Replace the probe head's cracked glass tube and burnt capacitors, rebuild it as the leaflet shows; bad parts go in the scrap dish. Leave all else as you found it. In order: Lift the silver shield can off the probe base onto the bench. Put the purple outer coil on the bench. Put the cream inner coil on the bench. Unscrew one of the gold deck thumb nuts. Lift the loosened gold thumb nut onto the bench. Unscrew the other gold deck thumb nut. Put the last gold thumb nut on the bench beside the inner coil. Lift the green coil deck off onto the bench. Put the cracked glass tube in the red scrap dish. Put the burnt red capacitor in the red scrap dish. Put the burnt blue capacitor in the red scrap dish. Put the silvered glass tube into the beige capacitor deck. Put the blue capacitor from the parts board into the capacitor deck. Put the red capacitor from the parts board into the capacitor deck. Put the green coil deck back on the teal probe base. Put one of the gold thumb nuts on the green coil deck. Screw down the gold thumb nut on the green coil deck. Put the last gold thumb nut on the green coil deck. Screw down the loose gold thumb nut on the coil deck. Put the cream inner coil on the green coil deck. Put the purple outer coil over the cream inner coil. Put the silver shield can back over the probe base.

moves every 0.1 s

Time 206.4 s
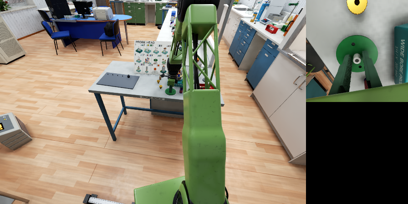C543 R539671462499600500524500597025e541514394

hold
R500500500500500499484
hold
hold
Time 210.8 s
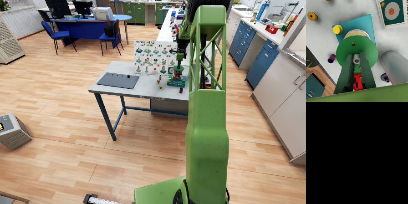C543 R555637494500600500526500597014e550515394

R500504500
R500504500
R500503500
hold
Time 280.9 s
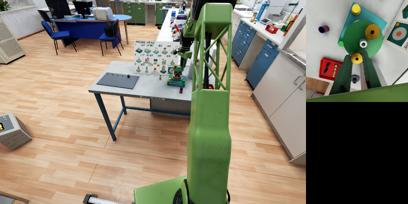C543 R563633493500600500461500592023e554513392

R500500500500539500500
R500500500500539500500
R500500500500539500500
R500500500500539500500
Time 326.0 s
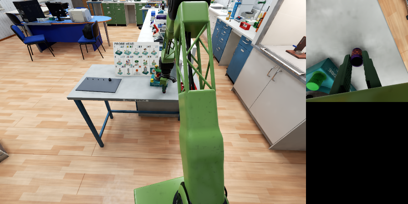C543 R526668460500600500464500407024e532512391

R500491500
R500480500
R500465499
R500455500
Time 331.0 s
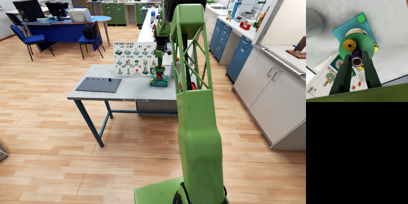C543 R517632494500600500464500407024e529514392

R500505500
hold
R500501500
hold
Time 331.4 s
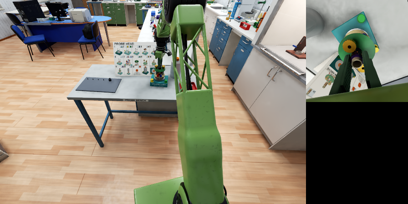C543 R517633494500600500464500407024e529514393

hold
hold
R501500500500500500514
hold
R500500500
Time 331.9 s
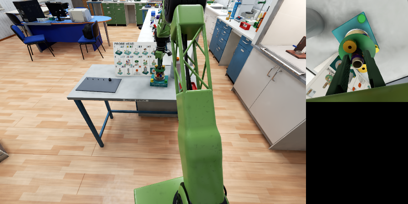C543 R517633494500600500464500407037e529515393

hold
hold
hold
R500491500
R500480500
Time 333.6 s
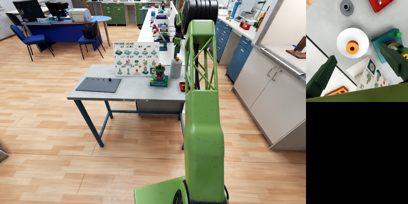C543 R553618519500600499464499407104e549530407

R506519505501500500500
R502518502
R500513500
R500509500
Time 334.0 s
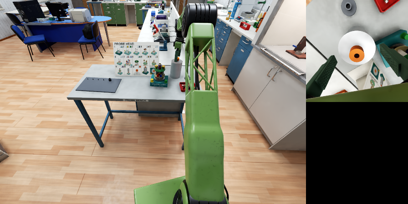C543 R555626521500600500464500407104e550533410

hold
hold
hold
R500506500
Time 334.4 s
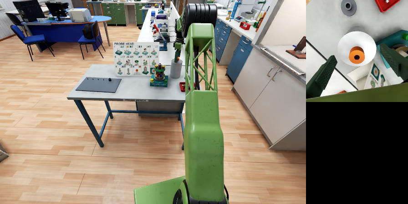C543 R555628521500600500464500407104e550533410

R500511500
R500514500
R500514500
R500514500
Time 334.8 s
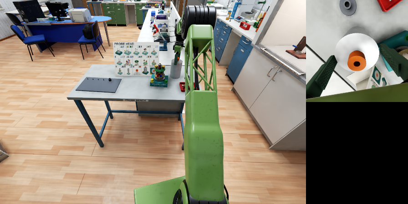C543 R555633521500600500464500407104e550535411

R500513500
R500508500
R500505500
R500502500
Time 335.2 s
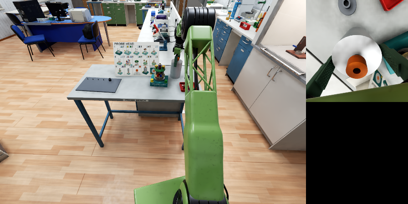C543 R555638521500600500464500407104e550536412

hold
R500500500500500500488
hold
hold
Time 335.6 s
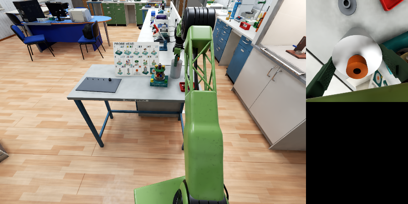C543 R555638521500600500464500407096e550536412

hold
hold
hold
R500490500
R499478500
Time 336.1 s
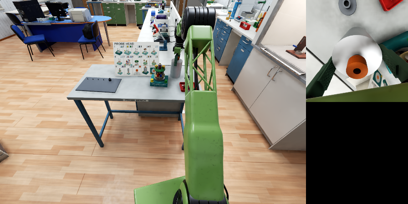C543 R555635521500600500464500407096e550536411

R497462498
R494451496
R492447494
R490447492
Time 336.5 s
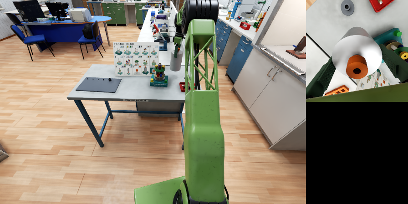C543 R553614519500600500464500407096e549529406

R488448492
R487449491
R482453488
R476458483
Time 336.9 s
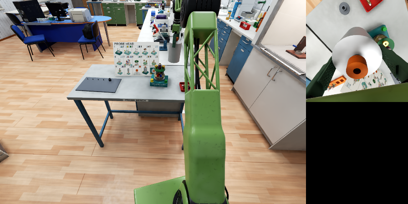C543 R545592514500600500464500407096e545521400

R468468477
R462479473
R458486471
R459488471
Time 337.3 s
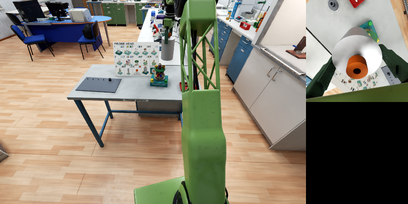C543 R531584504500600500464500407096e537510389

R463494474
R469500479
R481509487
R491514493
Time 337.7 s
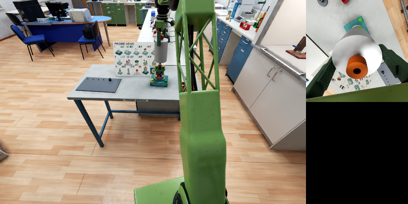C543 R517586494500600500464500407096e531503381

R497513497
R499507499
R500503500
hold
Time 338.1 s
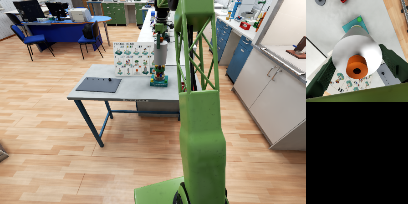C543 R517589494500600500464500407096e530503381

hold
hold
hold
R500505500
R501512500
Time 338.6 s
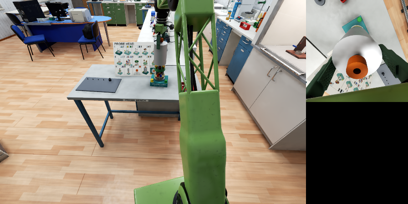C543 R517591494500600500464500407096e530504381

R501517500
R500519500
R500517499
R500514500
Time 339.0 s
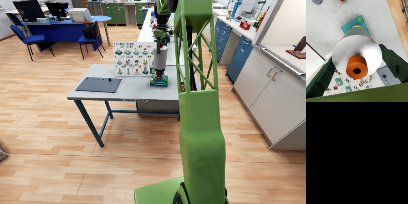C543 R517599494500600500464500407096e530505383

R500509500
R500505500
hold
R500499500
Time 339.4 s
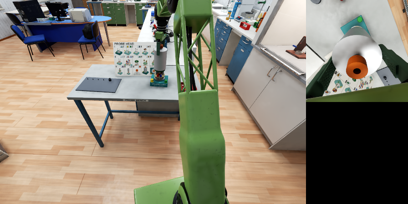C543 R517601494500600500464500407096e530505383

hold
hold
hold
hold
R500501499
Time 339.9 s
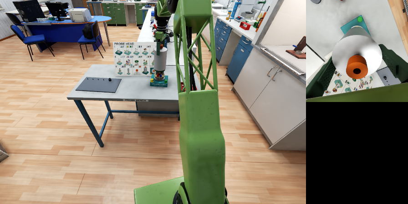C543 R517601494500600500464500407096e530506383

R500504499
R500505500
R500505500
R500504500
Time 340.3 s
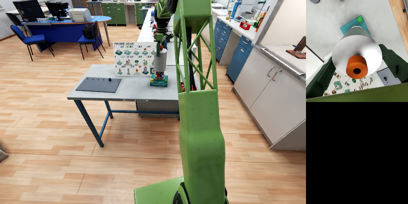C543 R517603494500600500464500407096e530506384

R500504500
R500505500
R500505500
R500504500
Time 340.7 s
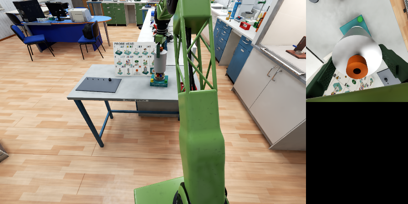C543 R517606494500600500464500407096e530506384

R500504500
R500504500
R500504500
R500504500
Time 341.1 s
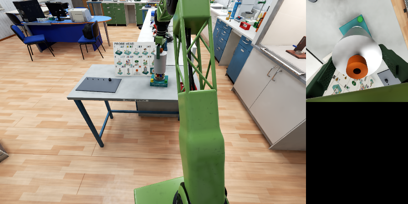C543 R517608494500600500464500407096e530507385

R500504500
R500505500
R500505499
R500505499
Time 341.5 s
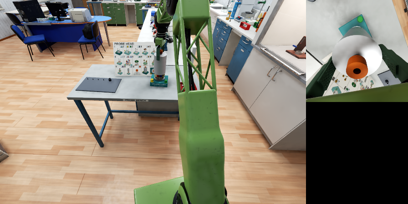C543 R517611494500600500464500407096e530508386

R500504500
R500505500
R500505500
R500504500
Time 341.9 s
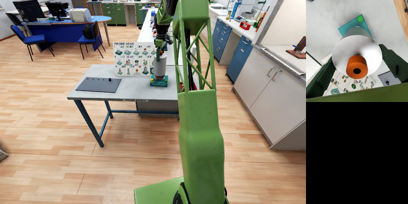C543 R517613494500600500464500407096e530508386

R500504500
R500504500
R500505500
R500505500
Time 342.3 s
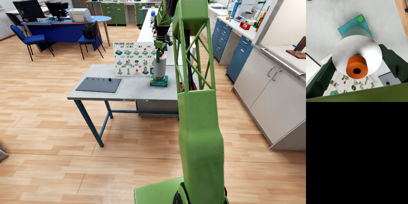C543 R517616494500600500464500407096e530509387

R500505500
R500505500
R500505500
R500504499
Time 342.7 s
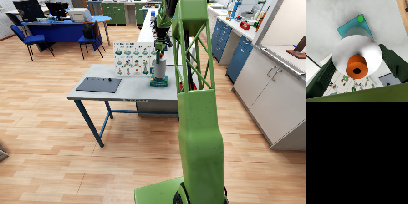C543 R517618494500600500464500407096e530510388

R500504499
R500504500
R500505500
R500505500
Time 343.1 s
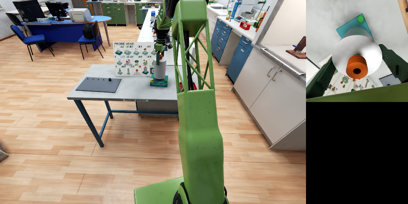C543 R517621494500600500464500407096e530510388

R500504500
R500504500
R500504500
R500504500
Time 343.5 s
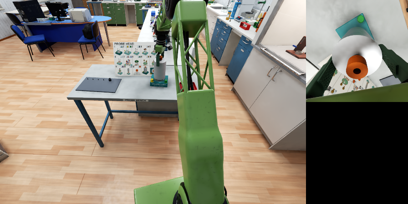C543 R517623494500600500464500407096e530511389

R500505500
R500505500
R500505500
R500504500
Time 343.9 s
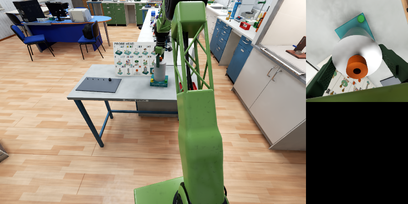C543 R517625494500600500464500407096e529512390

R500504500
R500504500
R500504500
hold
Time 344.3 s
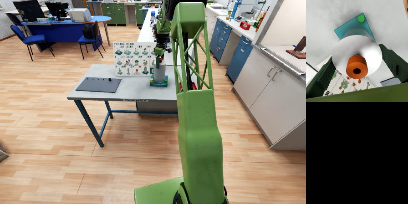C543 R517627494500600500464500407096e529512391

hold
R500501500500500500510
hold
hold
hold
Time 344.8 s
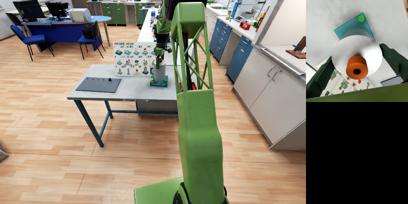C543 R517627494500600500464500407104e529513391

hold
hold
R500491499
R500481500
R500467500
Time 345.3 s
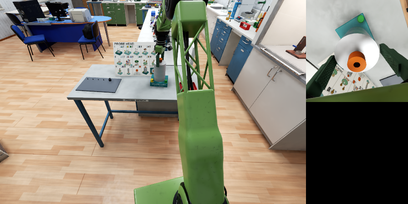C543 R517622494500600500464500407104e530511390

R500457500
R500450499
R500452500
R500455501
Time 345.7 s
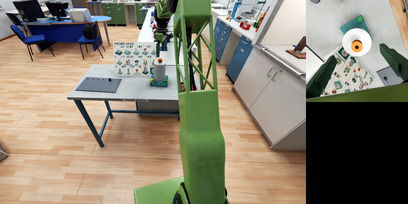C543 R517603494500600500464500407104e530506384

R500459500
R500469500
R500479500
R500487500
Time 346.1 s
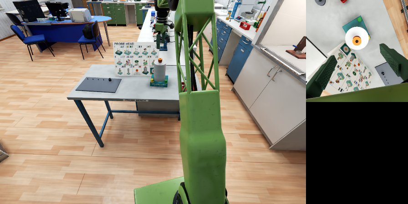C543 R517589494500600500464500407104e531503381

R500492500
R500497500
hold
hold
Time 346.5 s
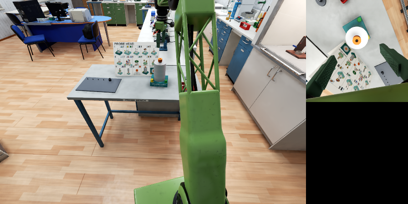C543 R517586494500600500464500407104e531503381

hold
hold
hold
hold
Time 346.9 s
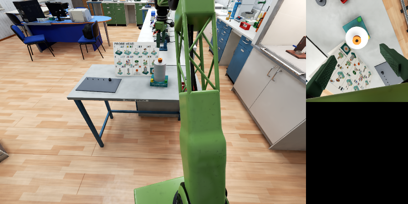C543 R517586494500600500464500407104e531503381

hold
hold
hold
hold
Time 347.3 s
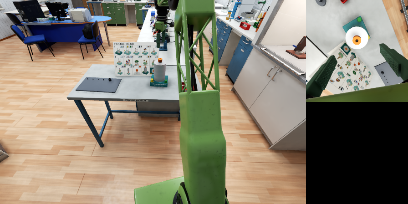C543 R517586494500600500464500407104e531503381

done
